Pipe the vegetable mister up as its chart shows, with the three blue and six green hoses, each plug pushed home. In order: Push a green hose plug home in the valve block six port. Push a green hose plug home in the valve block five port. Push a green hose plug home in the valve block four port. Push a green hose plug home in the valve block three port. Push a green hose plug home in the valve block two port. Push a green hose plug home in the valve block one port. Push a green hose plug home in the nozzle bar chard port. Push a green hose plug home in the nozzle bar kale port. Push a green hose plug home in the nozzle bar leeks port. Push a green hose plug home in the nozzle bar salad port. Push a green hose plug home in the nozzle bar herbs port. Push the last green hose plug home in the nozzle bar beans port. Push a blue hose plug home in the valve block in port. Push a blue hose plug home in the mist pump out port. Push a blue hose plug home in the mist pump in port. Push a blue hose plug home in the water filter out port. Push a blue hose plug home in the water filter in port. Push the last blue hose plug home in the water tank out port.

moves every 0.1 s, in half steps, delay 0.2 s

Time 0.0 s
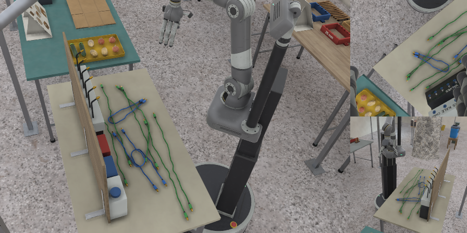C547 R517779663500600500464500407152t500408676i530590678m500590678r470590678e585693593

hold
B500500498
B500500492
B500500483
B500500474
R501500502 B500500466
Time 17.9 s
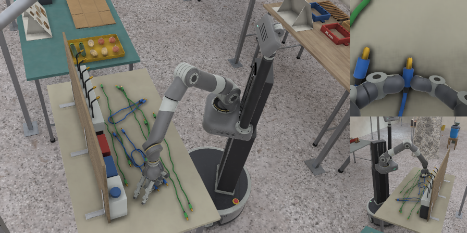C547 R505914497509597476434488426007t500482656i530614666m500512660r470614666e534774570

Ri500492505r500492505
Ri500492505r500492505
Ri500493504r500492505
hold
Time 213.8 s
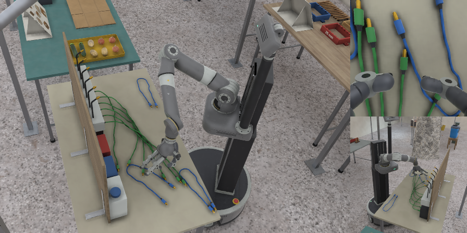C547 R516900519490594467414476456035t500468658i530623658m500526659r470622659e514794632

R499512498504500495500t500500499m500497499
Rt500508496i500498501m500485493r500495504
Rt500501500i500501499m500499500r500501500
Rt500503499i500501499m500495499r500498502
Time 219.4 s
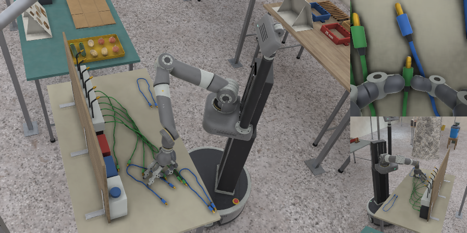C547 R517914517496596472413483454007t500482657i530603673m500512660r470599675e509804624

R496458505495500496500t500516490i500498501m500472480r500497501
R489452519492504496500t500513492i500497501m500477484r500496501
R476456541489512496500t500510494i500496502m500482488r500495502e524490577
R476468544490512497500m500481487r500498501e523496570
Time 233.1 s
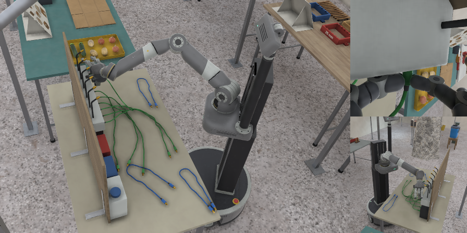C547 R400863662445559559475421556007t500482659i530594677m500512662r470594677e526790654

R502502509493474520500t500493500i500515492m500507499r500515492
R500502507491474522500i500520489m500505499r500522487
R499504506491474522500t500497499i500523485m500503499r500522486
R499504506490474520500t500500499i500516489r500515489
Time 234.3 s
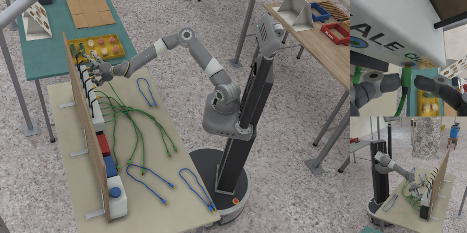C547 R399864662418547533478421558016t500477658i530621660m500517661r470624657e539791672

Rm500494500
Rt500505498m500495497r500499501
Rt500513494i500499500m500484489r500495504
Rt500519489i500496503m500475480r500493506
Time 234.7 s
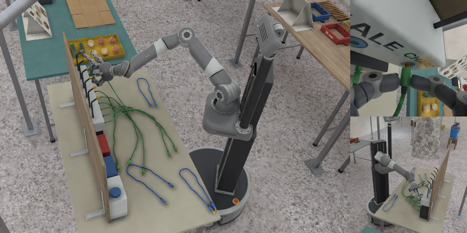C547 R399863663418547533478421558012t500476658i530621660m500511661r470624657e540791672

Rt500520489i500493505m500473479r500492506
Rt500520489i500494504m500471478r500492506
Rt500519490i500497502r500492506
Ri500499500m500470478r500492505
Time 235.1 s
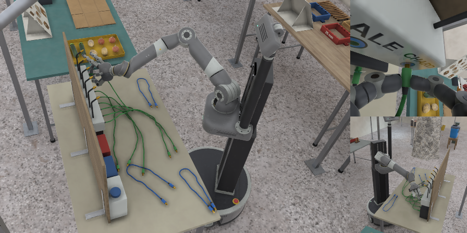C547 R399863663418547533478421558008t500480657i530613666m500511660r470618662e539791672

R500498500r500492505
Rr500492505
R496498498i500504497r500492505
R492498496r500492504e496508501
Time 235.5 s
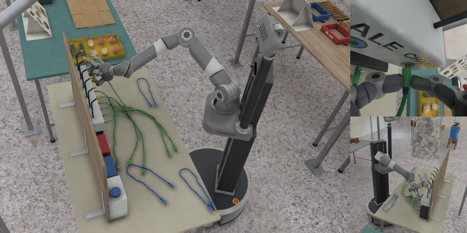C547 R399864663418547533478421558007t500480657i530604673m500511660r470608669e539791672

R490498493r500491504
R487498493
R484498492
R483498491
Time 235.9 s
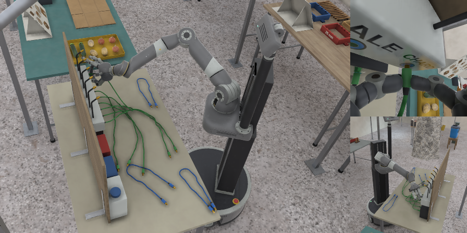C547 R398863663419547534478421558007t500480656i530602674m500511660r470598674e539792672

R480498490
R479498489
R481500489
R486498491
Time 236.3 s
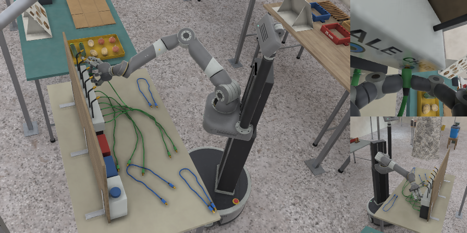C547 R396863662419547533478421558007t500481656i530602674m500511659r470595676e538792671

hold
hold
R495498494
R503498498
R504498499
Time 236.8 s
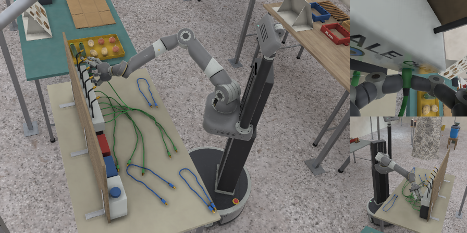C547 R396863662419547533478421558007t500481656i530602674m500511659r470595676e538792671

hold
hold
Rt500509495i500503498m500483490
Rt500500499i500501500m500499500
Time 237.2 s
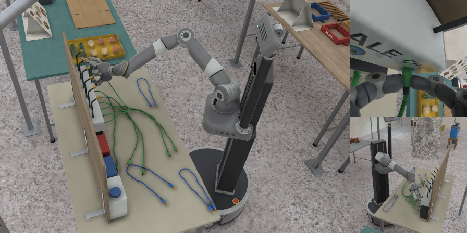C547 R397863662418547533478421558007t500481656i530602674m500511660r470595676e538791671

Rt500499500m500501500
R500500497t500498500m500502500
R499500498t500497499m500502499
Rt500492500i500507496m500510499r500508496
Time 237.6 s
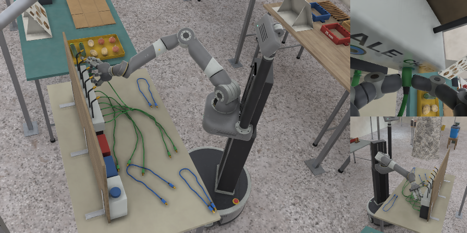C547 R397863662418547533478421558011t500479657i530602674m500513661r470595676e538791671

Rt500492501i500513491m500512499r500515492
Rt500496501i500511492m500508499r500522488
Rt500501501i500510492m500503500r500516490
Ri500511491r500513490
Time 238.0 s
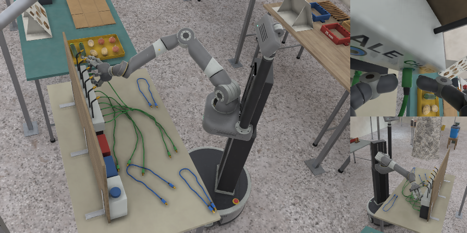C547 R397863662418547533478421558028t500472657i530610669m500523660r470606670e538791671

Ri500510492m500499500r500505496
Rr500504496
Ri500503497r500505496
Rr500505496
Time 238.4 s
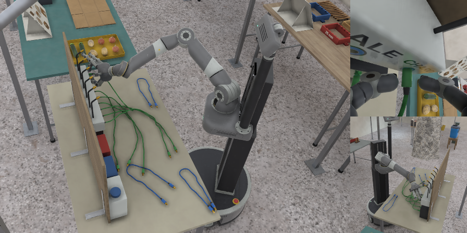C547 R397863662418547533478421558027t500474657i530623659m500524660r470618663e538791671

R503498500i500501499r500508493
R510498500r500504496
R523492500499500498500r500502498
R538480496496500498500e531474511
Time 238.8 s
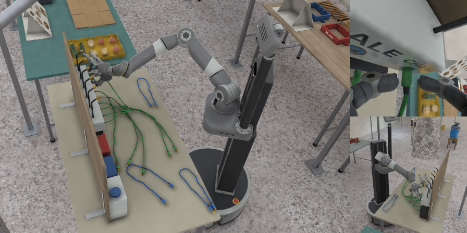C547 R398863662418547533478421558026t500474658i530625657m500524660r470624658e539791671

R548472484490500497500e539462508
R554470469486500495500e542452498
R552482450485502494500t500492500m500509500e531456491
R546504432487502493500t500487505m500517509e512472486
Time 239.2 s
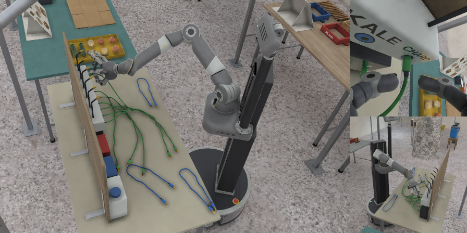C547 R406859660419550531477425561026t500474658i530625657m500524660r470624657e545786673

R540522421488504494500t500483514m500520517e494484482
R539532412489504496500t500484515e484492479
R538536411492504496500t500490511m500506507e477496477
R538536411492504496500e472500473
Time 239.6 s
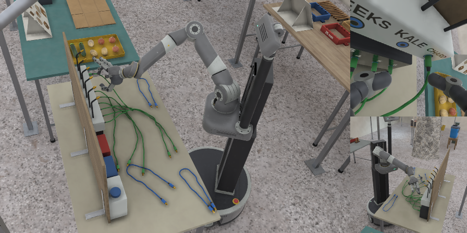C547 R418861642422556527476433570064t500457669i530625657m500545675r470624657e547779669

R536536412491504494500e471502472
R535536410491504494500e467504470
R535536410492504496500t500501499e464506467
R535536410490504497500e463508465
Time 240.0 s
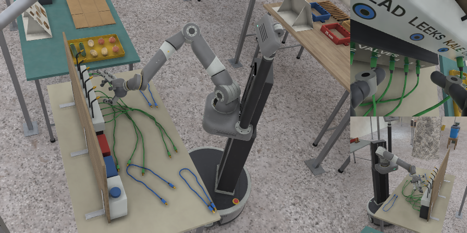C547 R425868625424560526476437574070t500452675i530625657m500546676r470624657e543779665

R535534410490504497500e462510461
R535534410492504496500e460512458
R535536410492504496500e460514455
R534536409489504496500e461514452
